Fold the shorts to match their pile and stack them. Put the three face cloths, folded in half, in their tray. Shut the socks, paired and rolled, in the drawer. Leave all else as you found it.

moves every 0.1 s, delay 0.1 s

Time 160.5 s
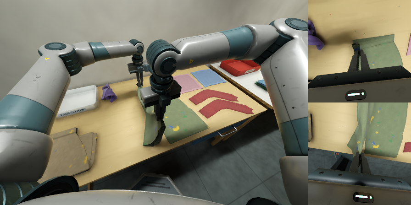C548 R505598313501600500593499537008e586526331 L474623402500600500593500537008e413545343 E505548

R481499491 L480499491e483499495 B507486500
R481499490 L480499490e483501495 B508485500
R480499490 L479499491 B508485500
R480499491 L480499491 B507485500
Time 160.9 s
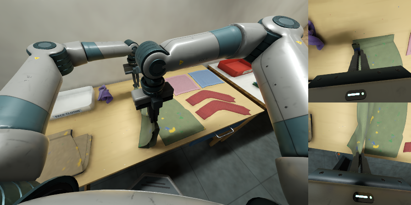C548 R498598311501600500593499537008e579525332 L467623400500600500593500537008e406544341 E505548

R480499491 L480499491 B507485499
R479499490 L479498490 B508484499
R480499490 L479498490 B508484499
R480500491 L479499491 B508484500
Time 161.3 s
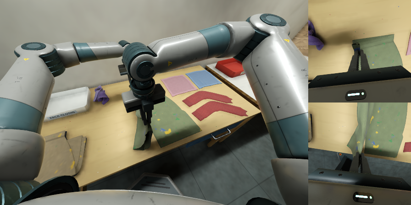C548 R491597308501600500593499537008e571525333 L460623397500600500593500537008e399544338 E505548

R480499490 L479499490 B508484500
R479499489 L479498490 B508484500
R479499490 L479498490 B507485499
R479499490 L479498490 B507485499
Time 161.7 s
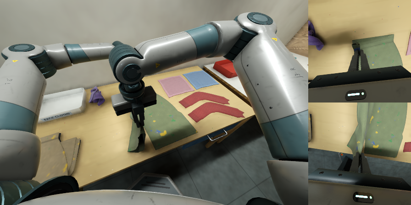C548 R484597305501600500593499537008e562524333 L453623394500600500593500537008e392544335 E505548

R480499490 L479499490e485499492 B508485499
R480499490 L480499491e486498492 B508484500
R481499491 L481499492 B508485500
R481499491 L481499491 B507485500
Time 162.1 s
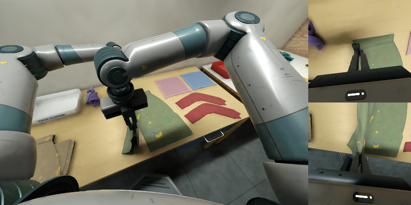C548 R477598302501600500593499537008e555524333 L446624391500600500593500537008e387543331 E505548

R481499491 L481498491 B507486499
R481499491 L481499490 B507486499
R482499491 L482498491 B507486500
R483499491 L482499492 B507486500
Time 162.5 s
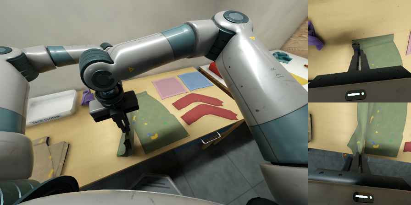C548 R471598300501600500593499537008e548523332 L439623389500600500593500537008e381543328 E505548

R483499492 L483498492 B506487499
R484499492500499501500 L484498492 B506488499
R484499492 L484498492 B506488500
R485499492 L484499493 B506489500
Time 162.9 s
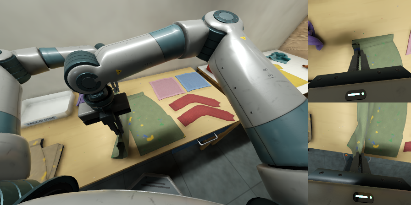C548 R465598298501600500593499538008e541523331 L433623386500600500593500537008e376544324 E505548

R486499493 L486499493 B505489500
R487499493 L486499493 B505490500
R487499493 L487498493500499500500 B505490500
R488499493 L488498494 B505491499
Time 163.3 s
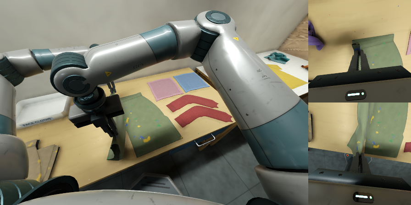C548 R460598295500600500593500538008e536523330 L428623384500600500593500537008e372544321 E505548

R489499494 L489499494 B504491499
R490499494 L490499495e495497495 B504492500
R491499495 L491499495e495497495 B503493500
R492499495 L491498495e496498496 B503494500
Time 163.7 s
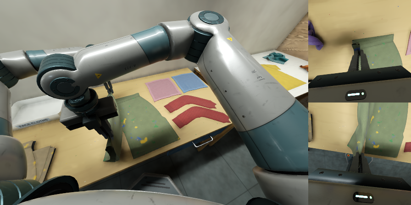C548 R456597294500600500593500538008e532523329 L424623383500600500593500537008e370543319 E505548

R493499496 L492498495e496502497 B503495500
R494499496 L494498496e497503498 B503495500
R495499497 L495499497e498501498 B502496500
R497499497 L496499497e499500499 B501497500
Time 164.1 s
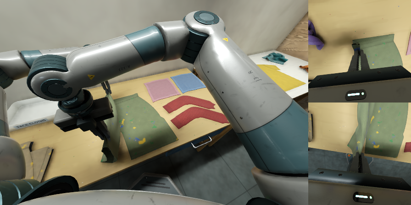C548 R453598293500600500593500538008e530523328 L422624382500600500593500537008e368544317 E505548

R498499497 L497498497e499501499 B501497500
R498498497
L499499498
hold
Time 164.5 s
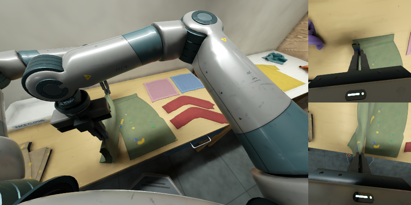C548 R452597292500600500593500538008e528523328 L421623381500600500593500537008e367543316 E505548

hold
hold
R501499498
hold
hold
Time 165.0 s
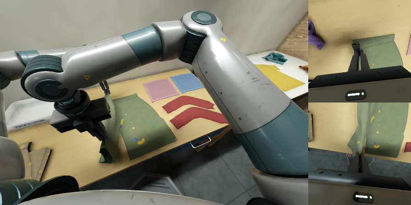C548 R452597292500600500593500538008e528523328 L420623381500600500593500537008e367543316 E505548

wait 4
R511499503499500503500 L505498501499501503500
R520500507498500506500 L509498503498501506500
R528500511497500509500 L513498506497501509500
R531500512496500510500 L515498507497501510500
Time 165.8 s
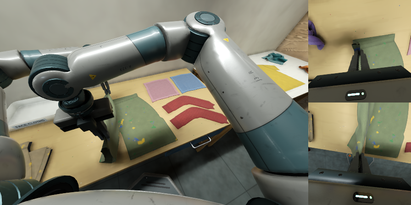C548 R456598294496600499592504538008e538525331 L422623382497600499593504537008e372543320 E505548

R531499512496500509500 L514498507496502510500
R530500511496500509500 L513498506496502510500
R529501511496500509500 L513498505496502510500
R530503511496500510500 L514499505497502511500
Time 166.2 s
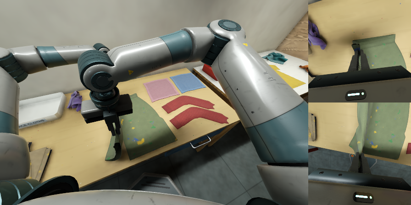C548 R465598298485599494591516537008e555530334 L426623385485599494593516534008e381541327 E505548

R531504511495500510500 L516500505497502511500
R531505511495499511500 L516501505497502512500
R530505511495500511500 L516500505496502512500
R530506511496500512500 L516501505496502512500
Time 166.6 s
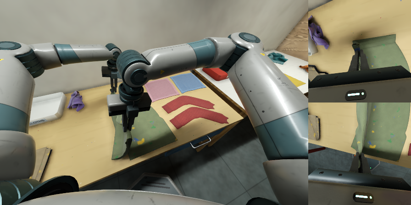C548 R474599302473596489588529536003e575540335 L430623387473596491590529531007e392541334 E505548

R533509511495500513500 L517502506496502514500
R536513513494500515500 L518504506496503516500
R538516514493500517500 L520505507495503518500
R539518514493500518500 L521506507495503519500e566511520
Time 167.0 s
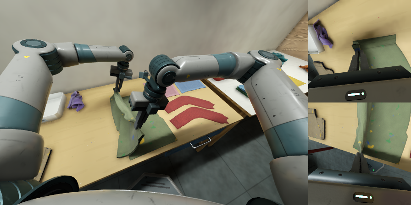C548 R485603307459590483583545534003e599554330 L436625389458590486585545527007e408542341 E505548

R537521513493500518500 L520508506495503519500e568516518
R534524513493500517500 L518509506496503519500e567519514
R532526512493500517500 L517510505496504518500e565524511
R530527512493500516500 L516511505496504517500e563526507
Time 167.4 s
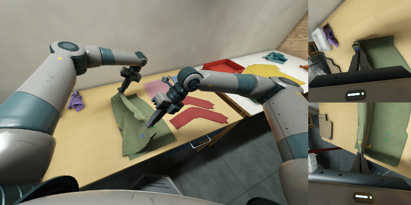C548 R496610311442577476572563530003e621572316 L442628391439577483574563521007e428547346 E505548

R528528510494500515500 L514512505496504516500
R524530509494500514500 L512513504497503515500
R522532508495500513500 L511514504497503514500
R520533508495501513500 L510515503498503513500
